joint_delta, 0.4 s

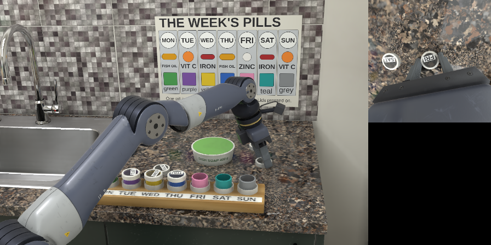R joints 32 67 22 -9 75 -149, 651 -416 873, 15 -28 -95, -88 -47 0, 45. Torso joints 383. Base. Camera -657 -502 1535, 90 21 -39, 21 -98 -4

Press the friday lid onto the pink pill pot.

R500464517501519497495 B500500500
